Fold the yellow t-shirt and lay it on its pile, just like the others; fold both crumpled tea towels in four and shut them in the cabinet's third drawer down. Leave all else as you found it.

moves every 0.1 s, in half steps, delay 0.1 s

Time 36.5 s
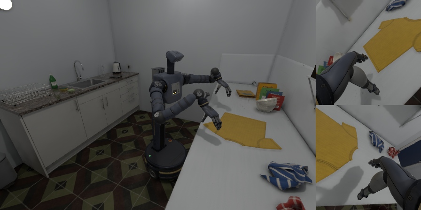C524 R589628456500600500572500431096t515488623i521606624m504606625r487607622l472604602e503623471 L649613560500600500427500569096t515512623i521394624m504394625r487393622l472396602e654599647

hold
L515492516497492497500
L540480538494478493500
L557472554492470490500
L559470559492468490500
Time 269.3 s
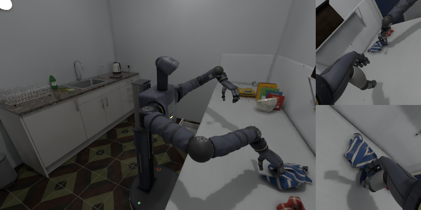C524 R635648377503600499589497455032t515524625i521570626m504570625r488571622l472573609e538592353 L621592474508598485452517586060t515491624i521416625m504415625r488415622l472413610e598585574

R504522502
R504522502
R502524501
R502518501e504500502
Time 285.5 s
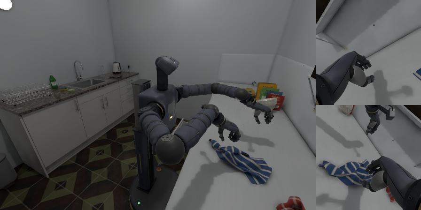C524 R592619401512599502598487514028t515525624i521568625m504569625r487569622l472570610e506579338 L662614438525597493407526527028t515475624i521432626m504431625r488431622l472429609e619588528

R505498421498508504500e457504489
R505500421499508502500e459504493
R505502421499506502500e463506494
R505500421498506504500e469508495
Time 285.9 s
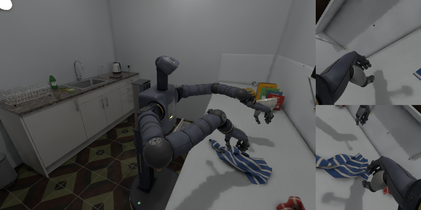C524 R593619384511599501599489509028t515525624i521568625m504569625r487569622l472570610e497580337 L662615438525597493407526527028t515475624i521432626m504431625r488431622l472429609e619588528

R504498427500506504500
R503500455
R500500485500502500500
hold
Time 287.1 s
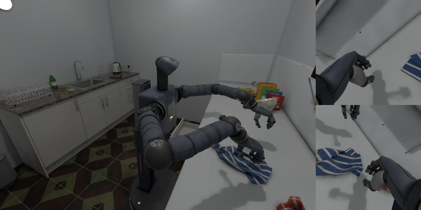C524 R602622372507600500600493503014t516535622i521563624m504565624r487567622l472569609e501582337 L657618428520598490420522556028t515475624i521432626m504431625r488431622l472429609e619589527

R527516494500504500500t499492502i500503501m500501501 L483520464505536504500
R527518494499504502500 L487524466505534504500
R526520496i500503501 L487526466505534502500
R525522498500502500500 L486526467504536502500
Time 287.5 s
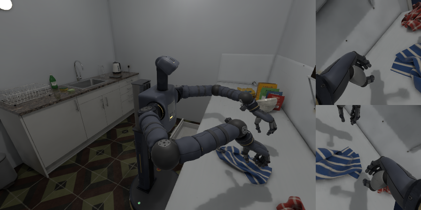C524 R607626371506600500600494501023t515528624i521566625m504566625r487567622l472569609e507583338 L654623421514598490437517576028t515475624i521432626m504431625r488431622l472429609e619592523

R523524497500504500500 L488528468503536503500
R521524498499504502500 L488530468505536504500
R519526497499504502500 L489532471505536502500
R518528499502504501500e515500505 L489532471505536502500
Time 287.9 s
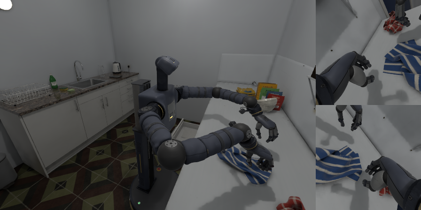C524 R612631371505600500600495499024t515528624i521566625m504566625r487567622l472569609e510584339 L651629415510599490456513589028t515475624i521432626m504431625r488431622l472429609e619594519

R516528498500504500500e517502506 L491534472505536504500
R515528500 L490536474505536504500
R513530501499502502500 L493536477505536502500
R511530500501504503500 L495538478505534502500
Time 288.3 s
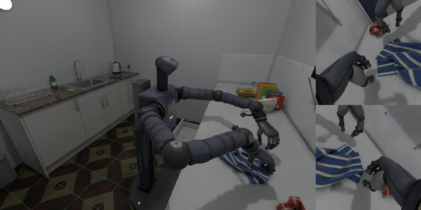C524 R615638371504600500600496496024t515528624i521566625m504566625r487567622l472569609e515586340 L649638408504600493484508598028t515475624i521432626m504431625r488431622l472429609e619600510

R511530500 L495538476505534502500
R508532501500504500500 L495540478505536502500
R506532501499504502500 L496540479505536502500
R505530502499504502500 L495538482505534502500
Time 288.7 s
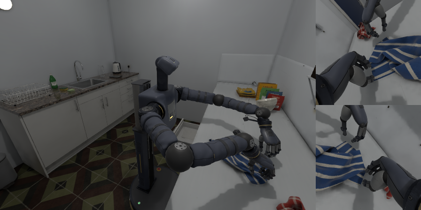C524 R617645371503600500600497493024t515528624i521566625m504566625r487567622l472569609e517589341 L648646403500600496510504599028t515475624i521432626m504431625r488431622l472429609e616604498

R504518502 L496522489502522501500
R502506501 L499508497
hold
hold
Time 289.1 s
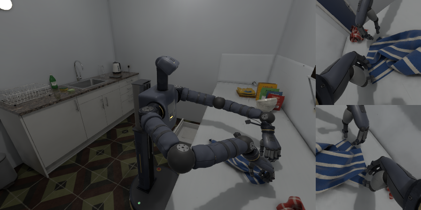C524 R618648371503600500600497492024t515528624i521566625m504566625r487567622l472569609e518590341 L647649402499600497520503598028t515475624i521432626m504431625r488431622l472429609e614605493

hold
hold
R500508500 L502506501
R500516500 L502512501e501498498
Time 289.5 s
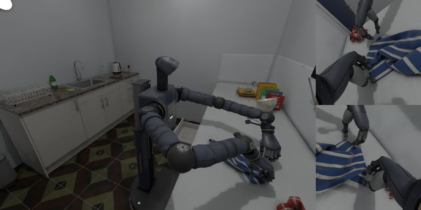C524 R618648371503600500600497492024t515528624i521566625m504566625r487567622l472569609e519590341 L647650402499600497520503598028t515475624i521432626m504431625r488431622l472429609e614606493

R500522500 L503516499
R501522498 L503514499
R501522498 L500516500
R501520498 L502514501
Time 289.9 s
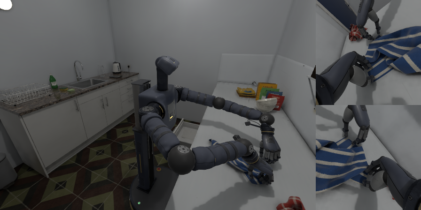C524 R618652371503600500600497492024t515528624i521566625m504566625r487567622l472569609e519592342 L648653402499600497520503598028t515475624i521432626m504431625r488431622l472429609e614606493

R500512500 L502508501
hold
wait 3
R500500500 L498498499
hold
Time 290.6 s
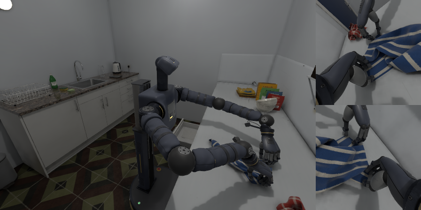C524 R618654371503600500600497492024t515528624i521566625m504566625r487567622l472569609e519593342 L648654402499600497520503598028t515475624i521432626m504431625r488431622l472429609e614607492

hold
hold
R500504500 L500504500
R500510500 L500510500
R500512500 L500512500
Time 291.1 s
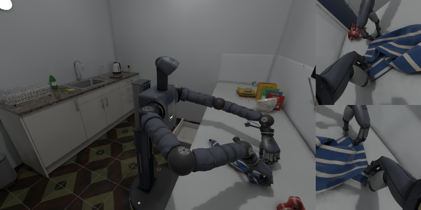C524 R618655371503600500600497492024t515528624i521566625m504566625r487567622l472569609e519594342 L648654402499600497520503598028t515475624i521432626m504431625r488431622l472429609e614607492

R500510500e500498500 L500510500
R500506500
hold
R500506500 L500504500
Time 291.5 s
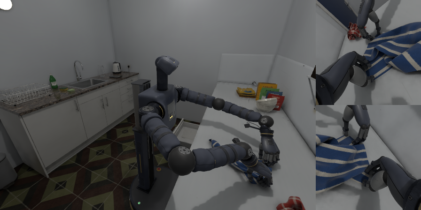C524 R618656371503600500600497492023t515528624i521566625m504566625r487567622l472569609e519594342 L648656402500600497520503598028t514475624i521432626m504431625r488431622l472429609e614608492

hold
Rt500503501i500496500m500496500r500495500l500495500 Lt501496500i500505499m500504500r500505500l500504500
R503506499t500504500i500495500m500495500r500494500 L501504498t501495500i500506499r500506500l500505500
R504506500t500505500i500495500m500495500r500494500l500494500 L500504496i500505500m500504500r500506500l500505500
R507508499t500505500i500495500m500495500r500494500l500494500 L499504493t500496500i500504500m500504500r500506500l500505500
Ri500495500m500495500r500494500l500494500 L501504494t500497500i500503500m500504500r500506500l500505500
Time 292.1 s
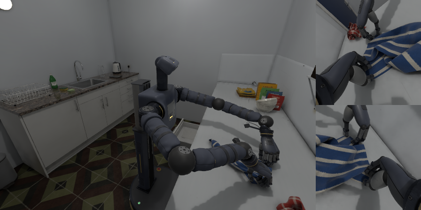C524 R619656371503600500600497492015t514531624i521562625m504561625r487561622l472563610e520594342 L648656401500600497520503598019t515470624i521438625m504436625r488437622l472434609e613608492

R504508500t500504500i500495500m500495500r500494500l500494500 L501504494t500497500i500505500m500504500r500506500l500505500
R506508501t501505500i500494500m500495500r500494500l500494500 Lt500497500m500505500r500506500l500505500
R507508499t501505500i500494500m500495500r500494500l500494500 L502506496t500496500i500504500m500505500r500506500l500505500
R505508498t501505500i500494500m500495500r500494499l501494500 L502506495i500505500m500505500r500506499l500505500
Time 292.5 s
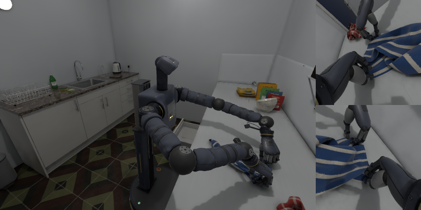C524 R620656371503600500600497492004t515536624i521555626m504555625r487553622l472555610e521594342 L647656401500600497520503598010t515467624i521442625m504441625r488444622l472440609e613608491

R503508499t500505500i500494499m500495500r500495499l501495500 Lt500496500i500505500m500505500r500506499l501505500
Rt500502499i500493498m500495499 Lt500496500i500505500m500505500r500506500l501505500
Rt501509498i499493498m500497499 Lt501496500i500505499m500505500l500505500
Rt503525490i498487494m500494496 Lt501495500i500506499m500505500l500505500
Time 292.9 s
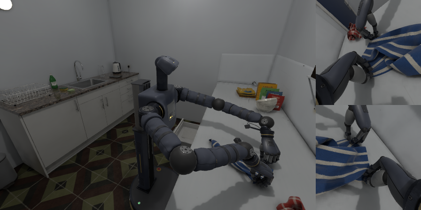C524 R620656371503600500600497492000t514537625i522550625m504550626r487547621l473550610e521594343 L647656400500600497520503598002t514464624i521447626m504447625r488451622l473447609e613608490

Rt505538481i497480490m501490494 Lt500496500m500505500
Rt506541477i497478489m501489494 Lt500497499i500502499m500501499
Rt507538478 Lt502481493i499510496m500506497
L502508501t504466485i498518492m501510495
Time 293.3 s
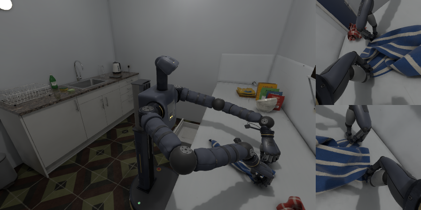C524 R620656371503600500600497492000t514544623i521546624m507552626r487547621l473549610e521594343 L647656400500600497520503598000t515465625i521450626m504449626r488453622l472451609e613608490

Ri497482490 Lt506457476i497523488m501513493
Rm497486493
R500506500 L502506501t506458477
R502500501502496501500i497480489 L501498503
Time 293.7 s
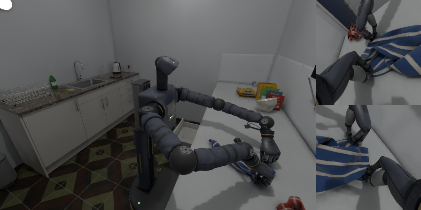C524 R620656371503600500600497492000t514544623i522547624m508552626r487547621l473549610e521594343 L647656400500600497520503598000t515462625i522449626m503450626r488453622l472451609e613608490

R503490499502494501500 L500490504i497524488
R503484499500494500500 L500482504t505459477i496526487m503513493
R499478502498492499500 L499478506
R498478504500492500500 L497476507
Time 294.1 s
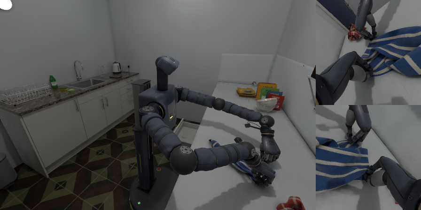C524 R621654371503600500600497495000t514543623i521547625m508552626r487547621l473549610e521593342 L647654400499600497520503598000t515460624i522448626m502451625r488453622l472451609e613607491

R499478502500494500500 L497478507m503510495
R502480501500494500500i497479489 L498480505
R501478503500490500500 L499480506
R501470503498482499500 L500472515501502498500
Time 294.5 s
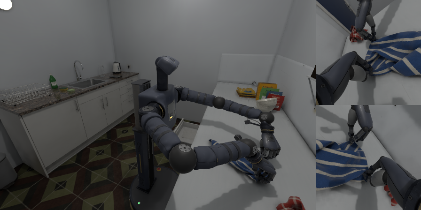C524 R620650371503600500600497501000t514543623i521547625m508552626r487547621l473549610e520591342 L647649402500600497520503598000t515459624i522447626m502454625r488453622l472451609e614605494

R498464504496476498500 L498464523500506496500
R498462504495474496500e496486498 L498460528498508495500
R498462504495472496500e498486499 L500462529498506495500
R498462504496472498500e500490500 L500462529500506496500
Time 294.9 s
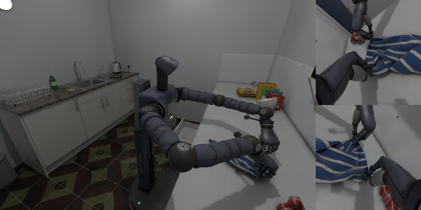C524 R620643372504600498599496517000t514543623i521547625m508552626r487547621l473549610e519589342 L647642406502600497523503597000t515459624i522447626m502454625r488453622l472451609e616602499

R498464504496472498500e502494501 L498464528500508496500
R498462504497472497500e502494501 L499462526500508496500
R498462504495472496500e504494502 L500462529500506496500
R498462504495472498500e507494503 L500460529500506496500
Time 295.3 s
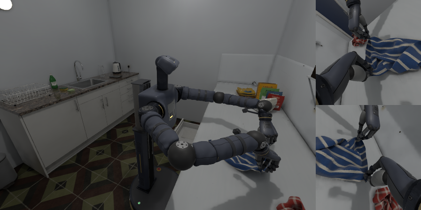C524 R620633372507600496592495539000t515543623i521547625m508552626r487547621l473549610e519587342 L647633413506600496529502596000t515459624i522447626m502454625r488453622l472451609e618598506

R500462504496472498500e509494504 L500462529498506495500
R500462504496472498500 L499464526498506495500
R498464504495472498500 L499462526500506496500
R498462504495472498500 L498462528500508496500
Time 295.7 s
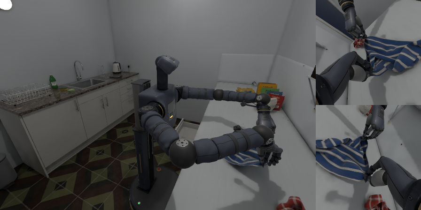C524 R620625373510599495581495558000t515543623i521547625m508552626r487547621l473549610e521585343 L647625419510599494533502594000t515459624i522447626m502454625r488453622l472451609e619595512

R499464502497476497500 L499466526500506496500
R499480502498486499500 L500480515
hold
R500500500500500500500
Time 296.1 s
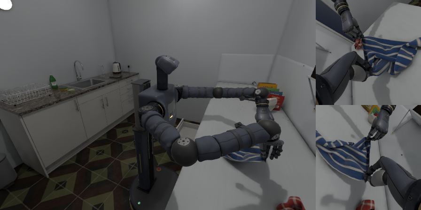C524 R620619374512599494572495569000t515543623i521547625m508552626r487547621l473549610e522585343 L647619423512599494536501593000t515459624i522447626m502454625r488453622l472451609e619593515

hold
hold
R500500500
hold
hold
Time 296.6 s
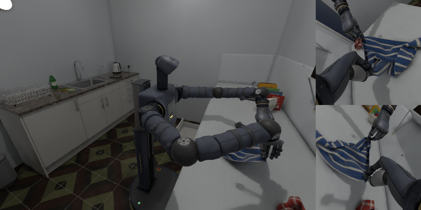C524 R620619374512599494572495569000t515543623i521547625m508552626r487547621l473549610e522585343 L647619423512599494536501593000t515459624i522447626m502454625r488453622l472451609e619593514

hold
R497496501 L499496502
R498474505497494497500e497498501 L498474505497502497500e500482511
R499450508494490493500e498474504 L498450510495502491500
R497438512493490492500e500468504 L494438513496500489500
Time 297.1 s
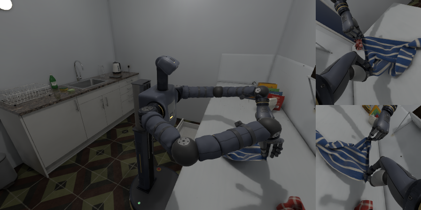C524 R620615374515599493570495572000t515543623i521547625m508552626r487547621l473549610e522583344 L647614423515599492537501593000t515459624i522447626m502454625r488453622l472451609e619590516

R497434512491490491500e500472504 L493436515495500491500
R497440512491488491500e504476506 L494438513495500491500
R500438509493488492500 L497440512495500491500
R500438509493488492500 L497440512496500489500
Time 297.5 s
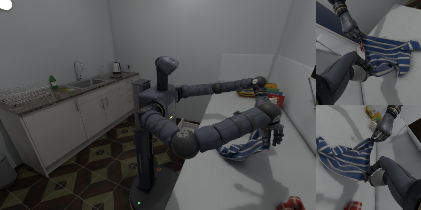C524 R620601376522597488563495577000t515544623i521547625m508552626r487547621l473549610e523577345 L646601426522597489537502593000t515459624i522447626m502454625r488453622l472451609e619584519

R500438511493488492500 L494438513496500489500
R497438512493488490500 L494438513495500491500
R498440510493490490500 L494438513495500491500
R498440510493490492500e506470511 L495438511495500491500
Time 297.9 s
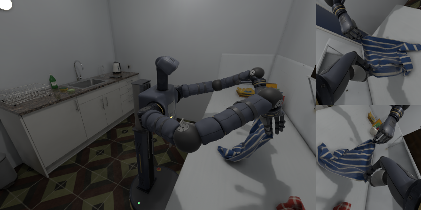C524 R620587379530594485556495583000t515544623i521547625m508552626r487547621l473549610e524572347 L646587429529595486537503593000t515459624i522447626m502454625r488453622l472451609e618578521

R500440511493490492500e507466514 L497438512496500489500
R503436508493494490500 L500438511494500489500
R504434506495498491500 L503436508493500490500
R506432505495498491500 L506434505495500491500
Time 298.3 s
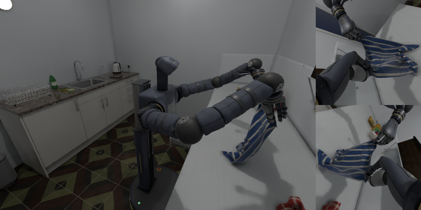C524 R621574380536592482552496586000t515544623i521547625m508552626r487547621l473549610e526565350 L646573431536591482537504593000t515459624i522447626m502454625r488453622l472451609e617572522

R507432503496500489500 L507432503496500489500
R506434505495500491500 L507432503496500489500e488462492
R506434505493500490500 L506434505495500491500e488462492
R506434507494500489500 L506434505495500491500e485462489
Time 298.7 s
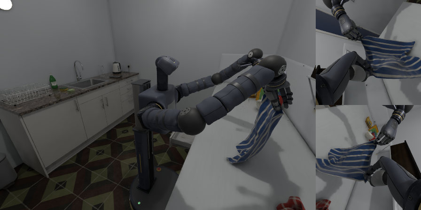C524 R623559381543588479551496586000t515544623i521547625m508552626r487547621l473549610e528559355 L648559431542588479538504593000t515459624i522447626m502454625r488453622l472451609e615564519

R506434505496500489500 L506434505496500489500
R506434505496500489500e507462527 L506432505494500489500
R508432506494500489500 L506432505494500489500
R506432505493500490500 L506434507496500489500
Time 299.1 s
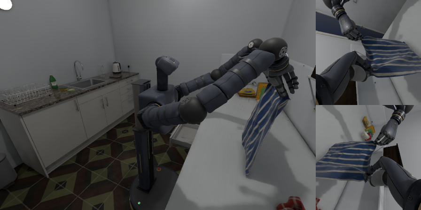C524 R624544382549584476551495586000t515544623i521547625m508552627r487547621l473549610e530551360 L650544432549584475538505592000t515459624i522447626m503454625r488453622l472451609e611557516

R506438507495500491500 L506438505495500491500
R503462503 L505462502
L502488501499500497500
L501500498
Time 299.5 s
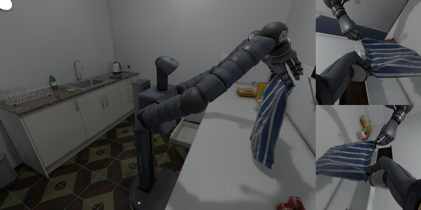C524 R625535383553581474551495586000t515544623i521547625m508552627r487547621l473549610e532547365 L650535433552581473538506592000t515459624i522447626m503454625r488453622l472451609e609552513

hold
hold
hold
hold
